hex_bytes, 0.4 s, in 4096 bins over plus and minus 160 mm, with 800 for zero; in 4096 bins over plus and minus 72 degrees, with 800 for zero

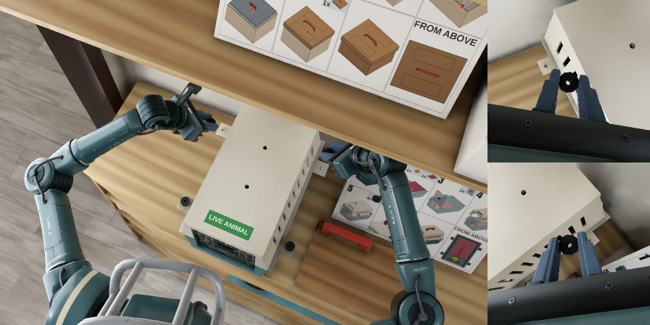R 208 1059 503, -40 79 46, 76 1 65, 24. L -88 1085 602, 54 78 31, 50 0 -87, 24. Base. Camera 2248, 0 91 41, 100 0 0

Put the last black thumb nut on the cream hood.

800800800800800800DB7800800800800800800DB88859367FE
